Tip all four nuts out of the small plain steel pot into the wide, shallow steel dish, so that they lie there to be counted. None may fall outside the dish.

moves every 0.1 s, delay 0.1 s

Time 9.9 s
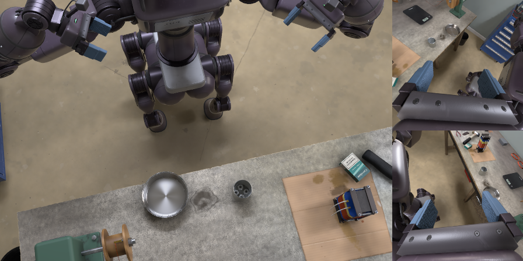C570 R441740403583553484500470405094e346782413 L570733402434556450435492575094e636783450

hold
L499503497500499500500
L497508491500497499500
L494518482500494498500
L491527472500490498500
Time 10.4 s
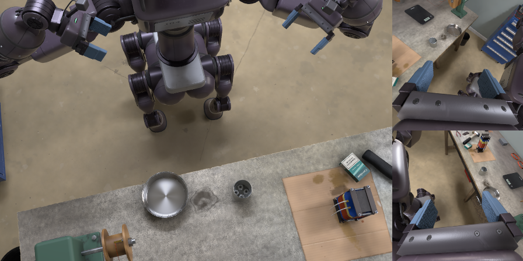C570 R441740403583553484500470405094e346782413 L569736400436557448433492574094e636784450

L488535465500488498500
L487538461500487497500
L486540460500487497500e496510491
L486540460500487497500e494511486
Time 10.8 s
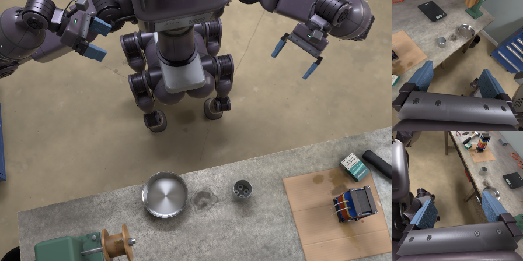C570 R441740403583553484500470405094e346782413 L565750386448559438421495561094e636787450

L486540460500488498500
L486540461499489498500
L486540461499490498500
L486541461500491498500
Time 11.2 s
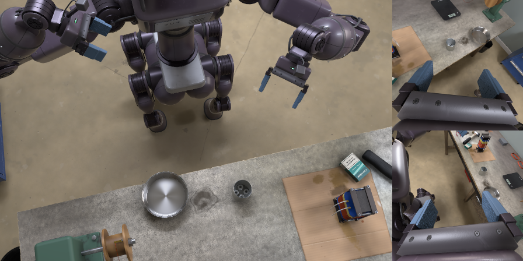C570 R441740403583553484500470405094e346781413 L559767370461560431412498548094e633791443

L486541461500493498500
L486541462500495499500
L486541462500496500500
L486542462500498500500
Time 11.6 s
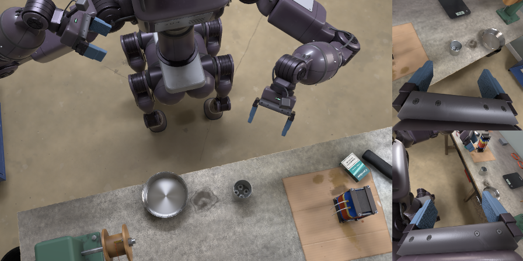C570 R441740403583553484500470405094e346781413 L553784354468561428408500540094e626800435

L485542462
L485542463
L486540465
L488536469
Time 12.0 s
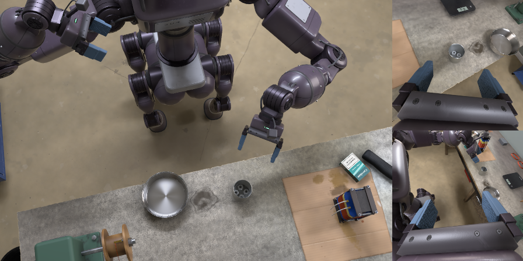C570 R441740403583553484500470405094e346781413 L547801339469561427408500539094e618809427

L491527476
L494518484
L497509492
hold
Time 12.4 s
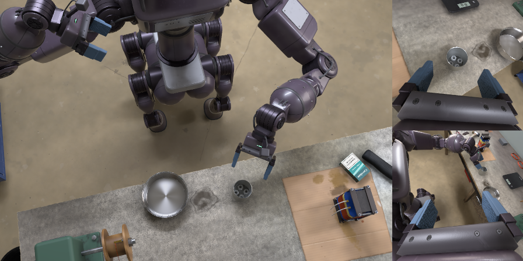C570 R441740403583553484500470405094e346781413 L543811330469561427408500539094e611815423

hold
L500501499
L499504495
L496509490
L493516483
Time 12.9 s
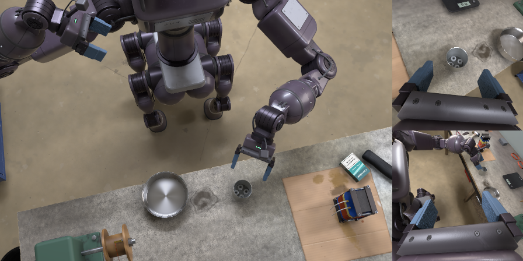C570 R441740403583553484500470405094e346782413 L543812329469561427408500539094e610816423

L491522478
L491526478
L492526482
L493524487
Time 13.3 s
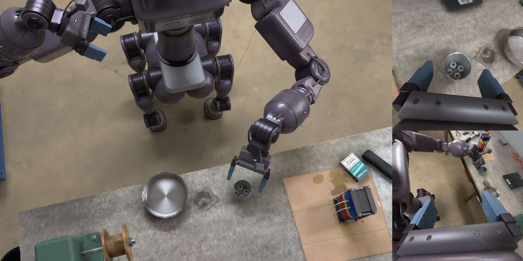C570 R441740403583553484500470405094e346782413 L540820321469561427408500539094e605819419

L496519490
L497514493500500499500
L498508496
L499503498
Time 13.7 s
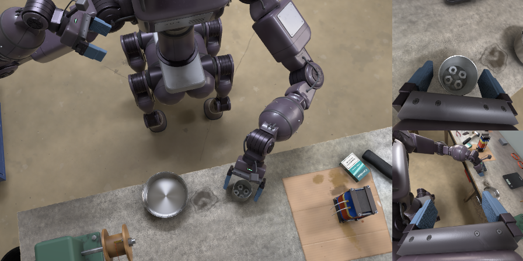C570 R441740403583553484500470405094e346782413 L538828316469561427408500539094e601822418

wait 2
L500500500
L500500500500500500460
L500500500500500500460
L500500500500500500460
hold
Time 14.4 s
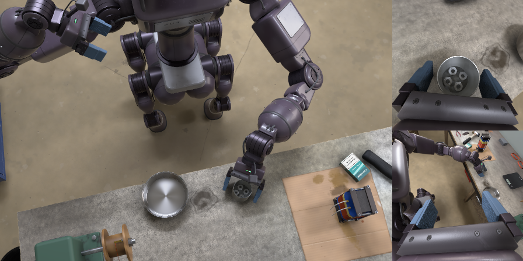C570 R441740403583553484500470405094e346782413 L537829316469561427408500539094e600823418

L500500500500500500464
hold
hold
hold
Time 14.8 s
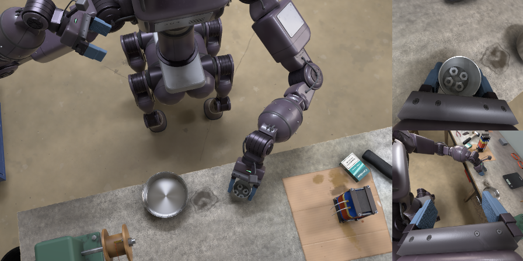C570 R441740403583553484500470405094e346782413 L537829316469561427408500539059e600823418

hold
hold
L500499500
L500495500
L498487500
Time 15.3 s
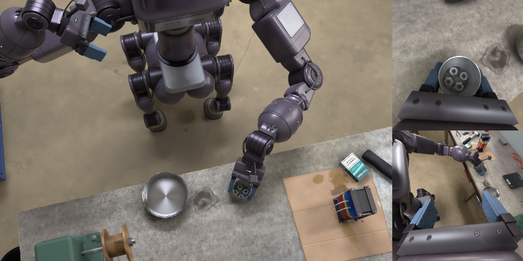C570 R441740403583553484500470405094e346782413 L537829316469561427408500539059e600823418

L492476498500501500500
L483468496500503501500
L470467493500506501500
L459470491500509500500
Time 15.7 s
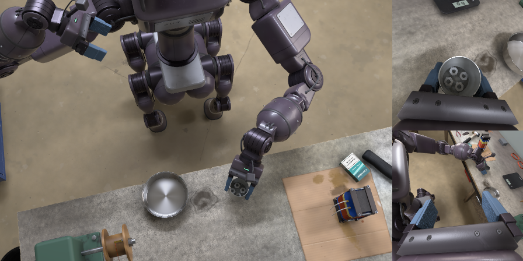C570 R441740403583553484500470405094e346781413 L533818315467561428409500541059e599819414

L451477489500512500500
L449483489499514500500
L453490491497516497500
L459494492495517494500
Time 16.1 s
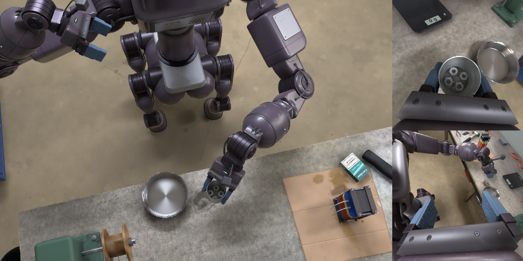C570 R441740403583553484500470405094e346781413 L513810310455560434418501557059e588812404

L465497493494517493500
L469499494493516492500
L472499494492515492500
L473499495492515492500
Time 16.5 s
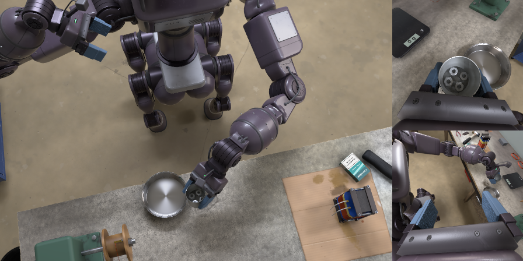C570 R441740403583553484500470405094e346782413 L499809308447560440434515574059e579808398

L475500495492514491500
L475501495491514491500
L476502495490514491500
L477502495490513491500
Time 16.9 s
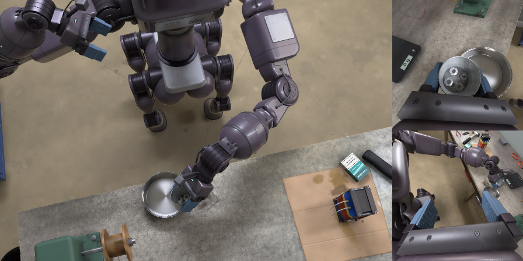C570 R441740403583553484500470405094e346782413 L488809305442559444453532582059e572804394

L480502496491511491500
L482501496492510492500
L488501497494507494500
L492501498496504497500
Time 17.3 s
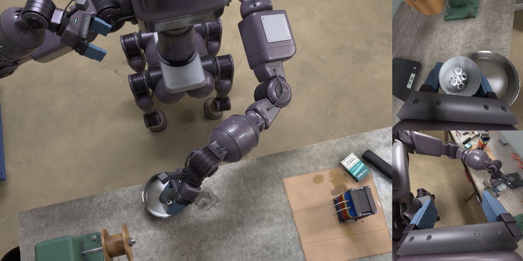C570 R441740403583553484500470405094e346782413 L480810304441560446471547583059e565801391

hold
L499500500
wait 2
L500500500497502498500
L499500499494505496500
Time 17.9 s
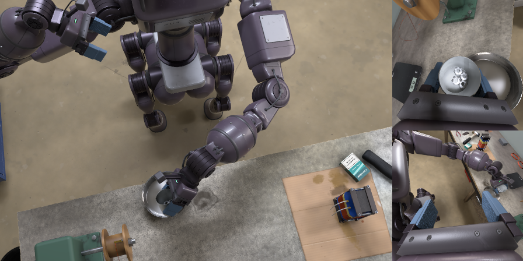C570 R441740403583553484500470405094e346782413 L479810303441559445473549583059e563800391

L498500497488510493500
L496501496483513491500
L496503497480515489500
L496504498479515488500
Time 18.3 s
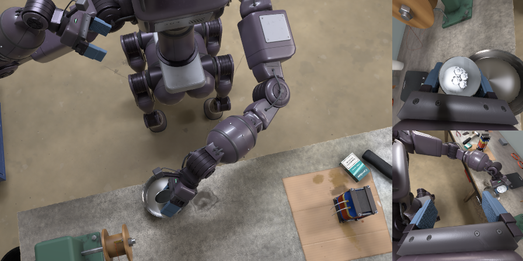C570 R441740403583553484500470405094e346782413 L478810302439556444488564576059e564800391

L497504499478515488500
L496505501478514487500
L496506502478513487500
L495506503479513487500
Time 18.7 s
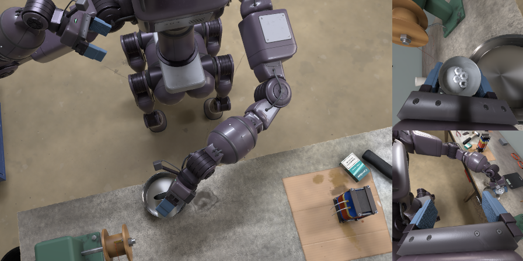C570 R441740403583553484500470405094e346782413 L477812302436548441515584552059e565801391

L496506503479513487500
L497504503480512487500
L497503504481510488500
L497501504482509488500
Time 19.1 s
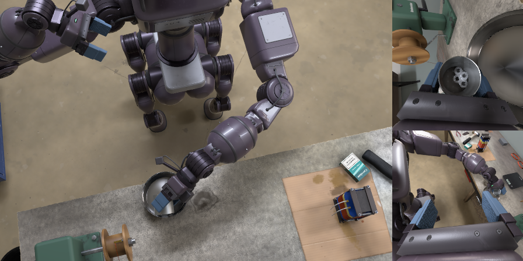C570 R441740403583553484500470405094e346782413 L475815303433542439538590521059e567801392

L497501504483509489500
L498499504484508489500
L498499504485507490500
L498497504485507490500
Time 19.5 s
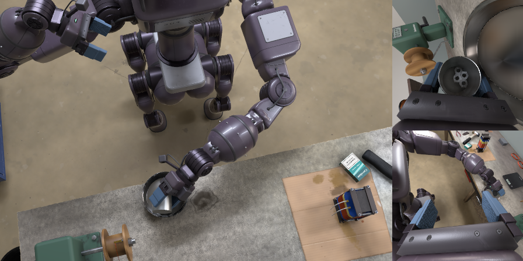C570 R441740403583553484500470405094e346782413 L474815305432537437553585493059e569799392

L498498504485507490500
L499498504485506490500
L499499504486506490500
L500499504486506490500
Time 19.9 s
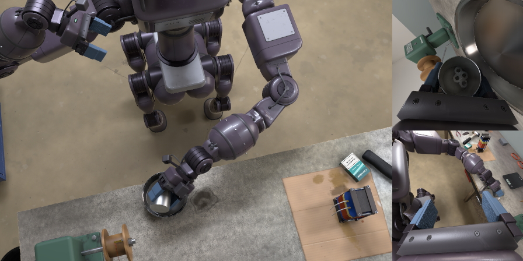C570 R441740403583553484500470405094e346782413 L473814307431533436562572470059e571797392

L499498504486506490500
L499500504487505491500
L499499503490504493500
L500500502494502496500
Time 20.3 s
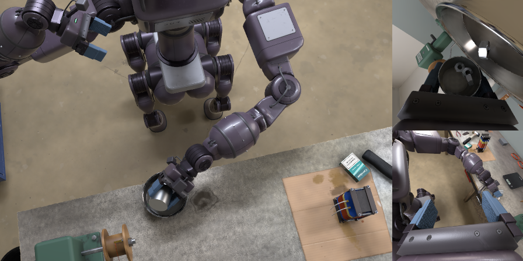C570 R441740403583553484500470405094e346782413 L473814308430530435568555452059e572796392

L500499501497501498500
hold
hold
hold
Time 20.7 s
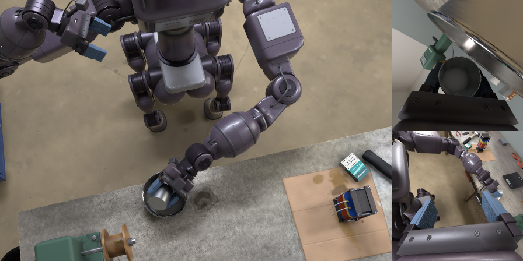C570 R441740403583553484500470405094e346782413 L473814309430529435569550447059e573796392

L501498500502499502500
L502495500506497505500
L505490500511495510500
L509487501516493514500
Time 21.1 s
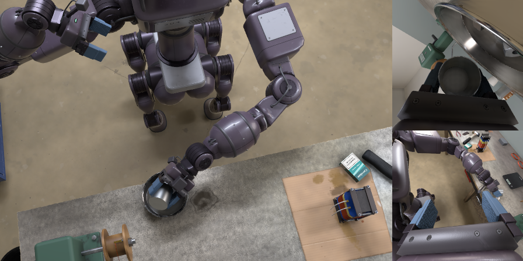C570 R441740403583553484500470405094e346782413 L473813309430529435568556452059e573797392

L515488501520490518500
L520490502522488520500
L523494503524487521500
L524495502524487521500
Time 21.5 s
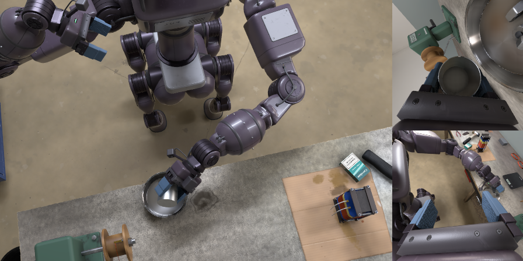C570 R441740403583553484500470405094e346782413 L480808309432531434555581482059e576801395

L525497502523486520500
L525498503523485519500
L526500503523483519500
L526500502523483519500
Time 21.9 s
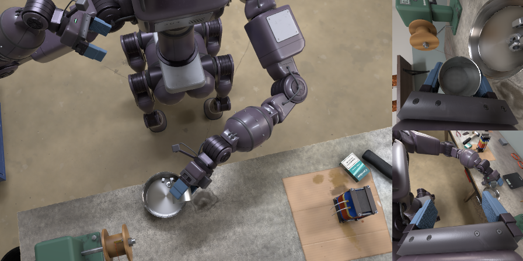C570 R441740403583553484500470405094e346782413 L490807311436536432530593521059e581809399

L526501502522482519500
L526501502521481519500
L526503503521480519500
L527504503521480519500
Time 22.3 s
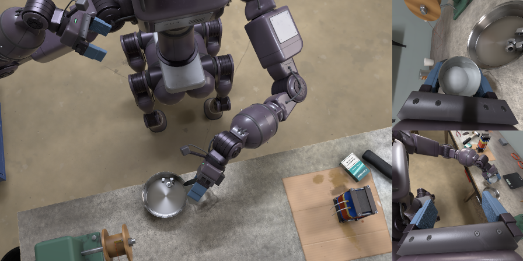C570 R441740403583553484500470405094e346782413 L501807311444542428495584553059e583816403

L528504503520480519500
L528504504519479518500
L529506504519478518500
L530507504518477519500
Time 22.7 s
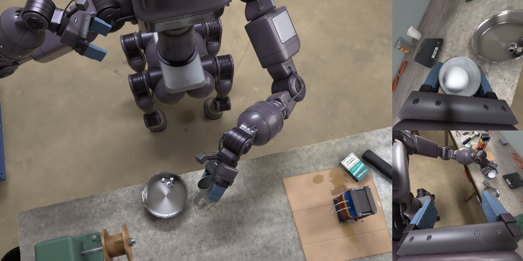C570 R441740403583553484500470405094e346782413 L512809313453550427458560568059e584822407

L531509503517477519500
L532511504516477519500e497517511
L534514505516476519500
L534519505515477519500
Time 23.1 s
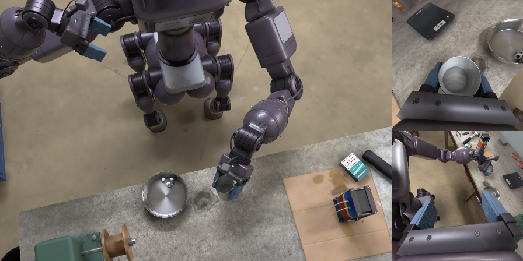C570 R441740403583553484500470405094e346782413 L525812314463557426424527559059e584828411

L530526504511480517500
L524532503508485513500
L514529502504492507500
L507522501
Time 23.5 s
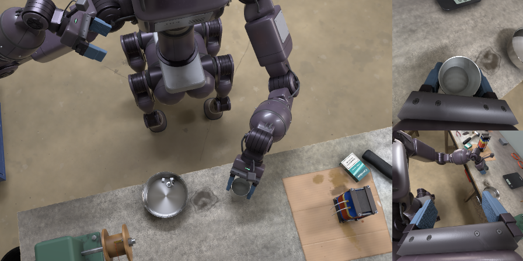C570 R441740403583553484500470404094e346782413 L537823316469561427408501540059e584836417

L501515501
L500509500500500500500
hold
L500502500
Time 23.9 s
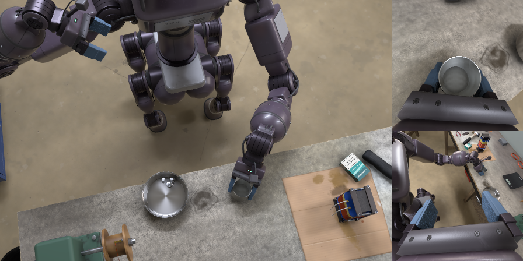C570 R441740403583553484500470405094e346781413 L537828316469560427408500539059e584839421

hold
hold
L500500500
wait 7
L500500500500500500535
hold
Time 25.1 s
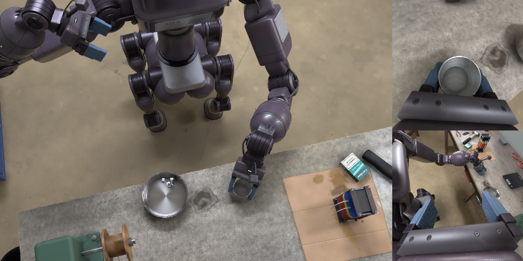C570 R441740403583553484500470405094e346782413 L537828316469561427408500539059e584839420

hold
hold
hold
hold
hold
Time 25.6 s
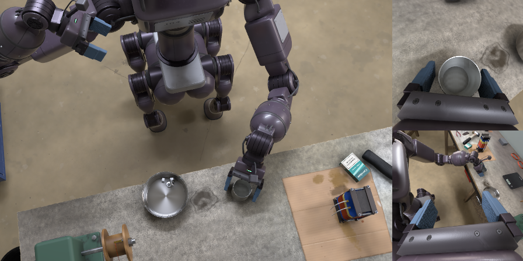C570 R441740403583553484500470405094e346782413 L537828316469561427408500539093e584839420

L501498502
L503494506
L506484514
L509472521
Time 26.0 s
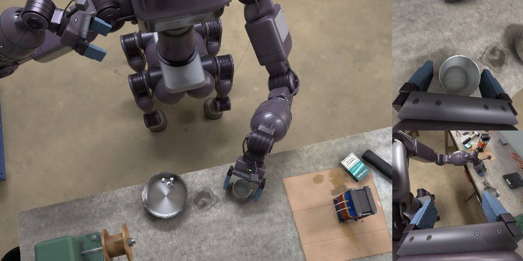C570 R441740403583553484500470405094e346782413 L538827317469561427408500539094e584839421

L511464526
L512460528
L512461527
L511464524
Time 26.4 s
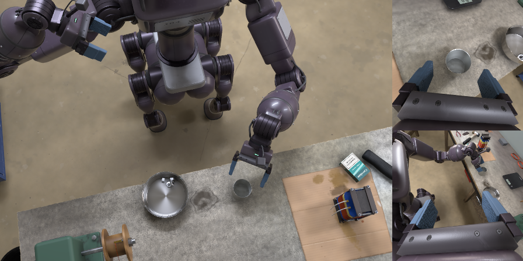C570 R441740403583553484500470405094e346782413 L542814327469561427408500539094e591836422

L507473518
L504482511e503495498
L502491505
L501496502
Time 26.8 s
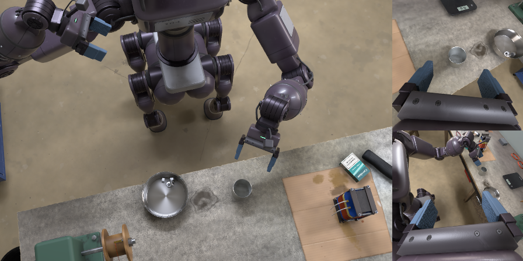C570 R441740403583553484500470405094e346782413 L545802335469561427408500539094e595833422

hold
hold
hold
hold
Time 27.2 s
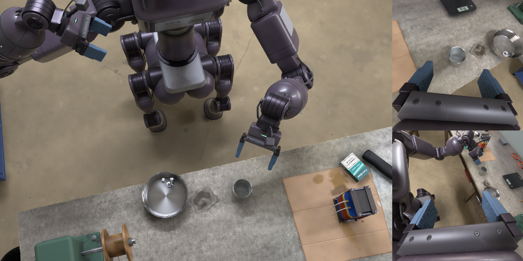C570 R441740403583553484500470405094e346782413 L545801335469561427408500540094e595832422

hold
hold
hold
hold
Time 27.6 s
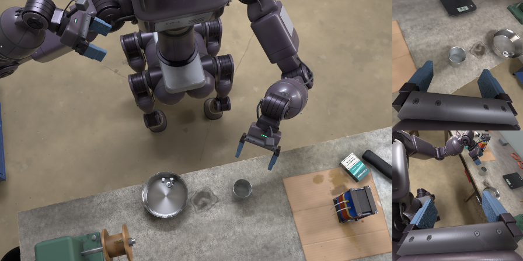C570 R441740403583553484500470405094e346781413 L545801335469561427408500540094e595832422

hold
hold
hold
hold
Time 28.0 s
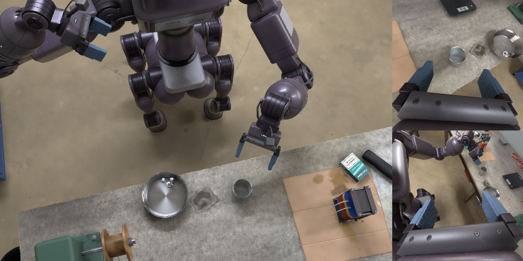C570 R441740403583553484500470405094e346781413 L545801335469561427408500540094e595832422

done
